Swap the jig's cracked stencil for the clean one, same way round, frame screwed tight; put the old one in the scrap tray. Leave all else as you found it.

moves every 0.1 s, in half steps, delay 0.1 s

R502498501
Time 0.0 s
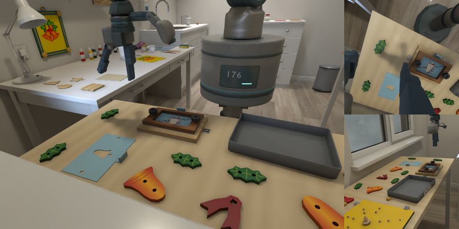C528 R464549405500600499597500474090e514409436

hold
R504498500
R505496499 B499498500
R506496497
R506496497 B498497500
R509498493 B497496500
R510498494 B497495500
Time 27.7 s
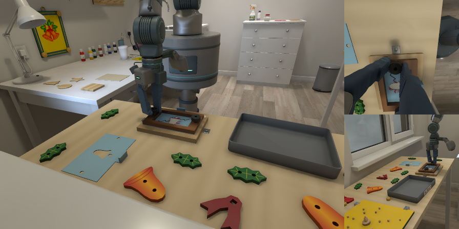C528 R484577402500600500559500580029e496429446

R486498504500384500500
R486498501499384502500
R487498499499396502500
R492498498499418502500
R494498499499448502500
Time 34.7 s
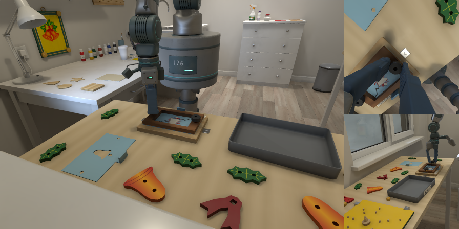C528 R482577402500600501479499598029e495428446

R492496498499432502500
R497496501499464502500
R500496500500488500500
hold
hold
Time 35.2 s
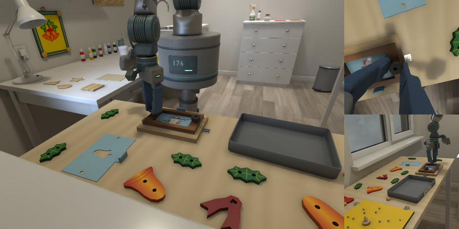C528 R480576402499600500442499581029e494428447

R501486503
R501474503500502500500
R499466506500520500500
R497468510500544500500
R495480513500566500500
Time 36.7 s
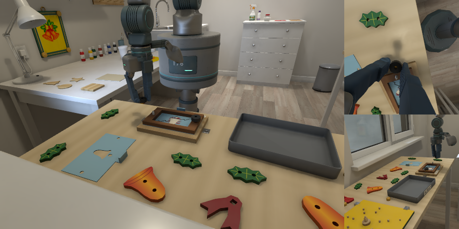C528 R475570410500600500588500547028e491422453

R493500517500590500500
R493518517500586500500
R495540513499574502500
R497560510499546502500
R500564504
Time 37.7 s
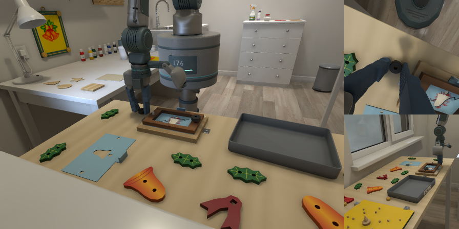C528 R473585413500600500596500471029e486432447

hold
hold
hold
R501496503
hold
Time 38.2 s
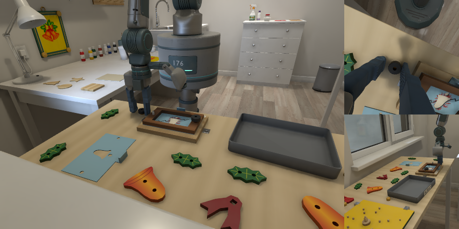C528 R473586413501600500596499472039e486433447

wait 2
R504486500
R505468499
R508440498502504501500
R510422494502514501500
R526434480502542501500
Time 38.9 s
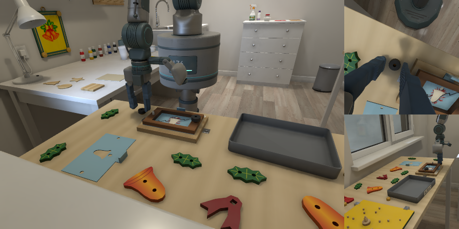C528 R474580413500600501596500471039e488428449

R542462469500570500500
R552486459502584501500
R553494457502588501500
R553496457500588500500
R552496459499588502500
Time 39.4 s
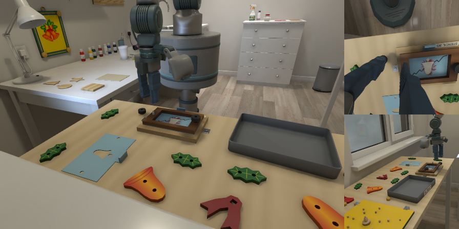C528 R484570405500600502563501423039e497423450

R552496459499588502500
R552496459499588502500
R550496458499588502500
R552496459499588502500
R552496459499590502500
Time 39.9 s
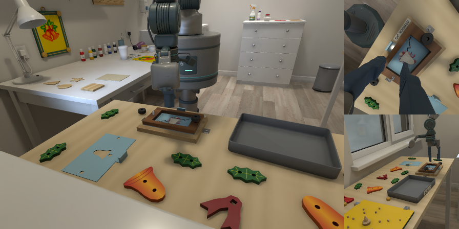C528 R498570394500600502489502401039e506426446

R550496458496588502500
R548496461496584502500
R543496467497574501500
R530496476498556499500
R518496485498534499500
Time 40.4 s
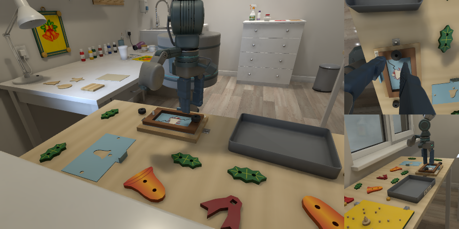C528 R510570384500600500427500432039e514430442

R507498495500516500500
R503498499
hold
hold
hold
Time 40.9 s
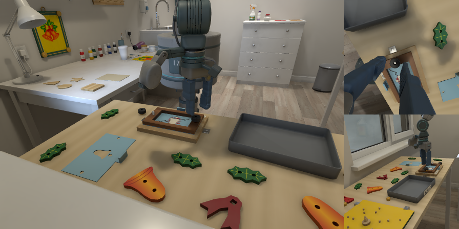C528 R514570381500600500414500450039e516431441

hold
R498496503
hold
R498498503
hold
R499498502
hold
R499504502
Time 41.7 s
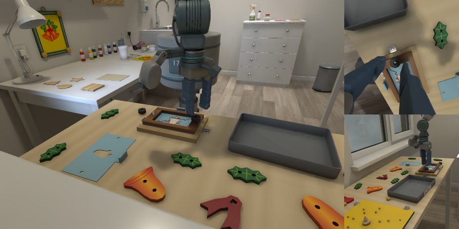C528 R514570381500600500414500449039e516431441

R500516504
R501526505
R501528505497500501500
R502526504
R504522505
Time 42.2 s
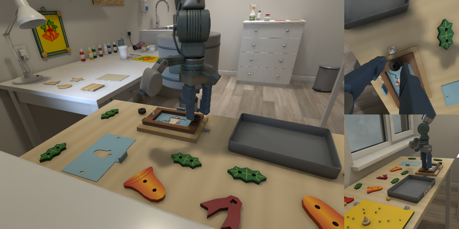C528 R514575382500600499414500449039e516434440

R502514504500500500500
R501504503
hold
R499498502500500500461
hold
hold
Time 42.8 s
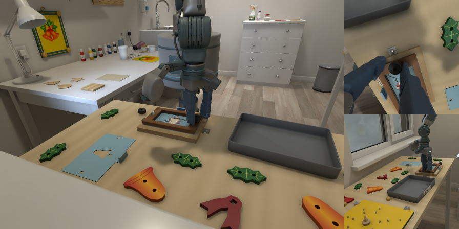C528 R514578382500600500414500449039e516436438

hold
hold
hold
hold
hold
R500496500500476500500
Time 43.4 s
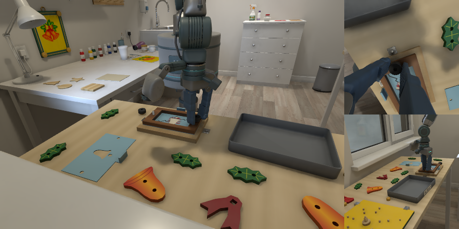C528 R514578382499600499414499449028e516436438

R502496497501450498500
R506496494501418498500
R510496494501398498500
R512496495501386498500
R513496498501384498500
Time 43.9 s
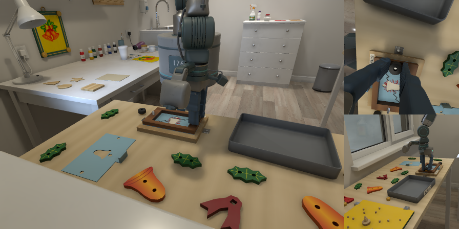C528 R516578381499600500461499408028e517437438

R513496501501384498500
R512496503502384497500
R512496507502384497500
R511496509503384499500
R507496511503384499500
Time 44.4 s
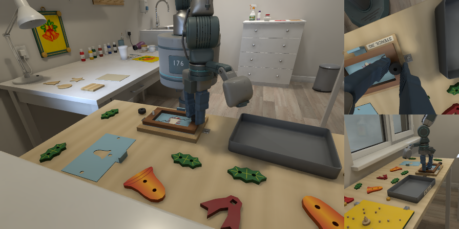C528 R520578381500600499561499420028e519436438

R506496513501384498500
R504496514501384498500
R501496514501384498500
R498496515501384498500
R496496514503384499500
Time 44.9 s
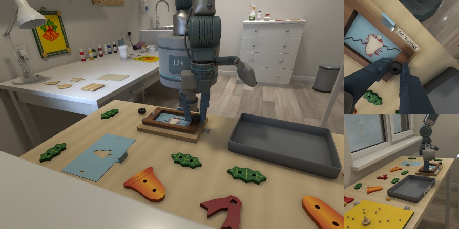C528 R521578384500600500600500503028e520435439

R493496512503384499500
R491496511501384498500
R489496510501384498500
R487496506500384500500
R486496504502384501500
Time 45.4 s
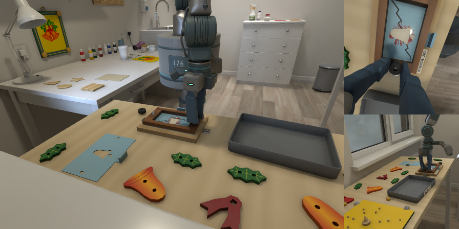C528 R519578387500600500537500593028e519434440

R486496501502384501500
R487496499500384500500
R488496497500388500500
R490496497499406502500
R493496496499432502500
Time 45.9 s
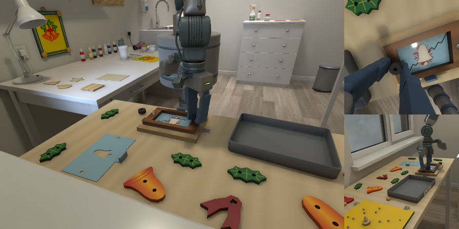C528 R515578387500600500447500585028e517434440

R497496498499464502500
hold
hold
R501496503500500500510
hold
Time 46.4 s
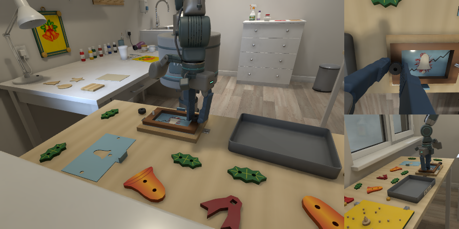C528 R515578386500600500423500564028e516434439

hold
hold
R501498503500504500500
R501498505500522500500
R501498510499548502500
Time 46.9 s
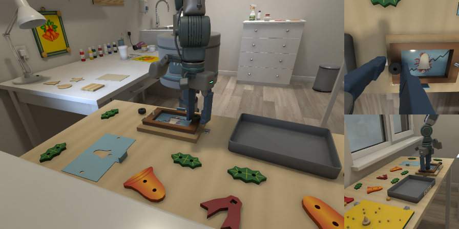C528 R515578386500600500424500565038e516434439

R507498511499580502500
R513498510500604500500
R515496506500614500500
R516496505500616500500
R516496500500616500500
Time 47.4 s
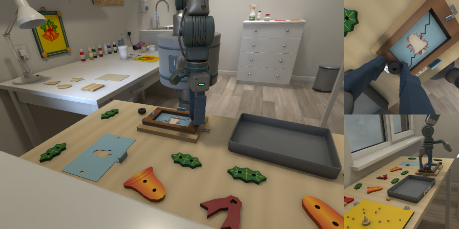C528 R517578388499600501497499600038e518433440

R515498497500616500500
R514498492498616499500
R511498490497616501500
R507498488500616500500
R505498487500616500500
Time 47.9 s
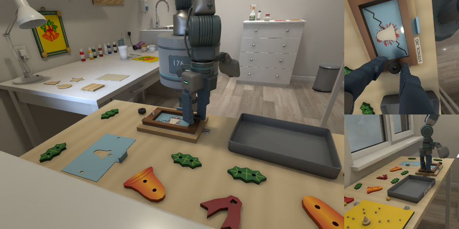C528 R521578386500600500585500552038e520434439

R502498485498616499500
R499496486497616501500
R495496485497616501500
R492496486499616502500
R488498488500616500500
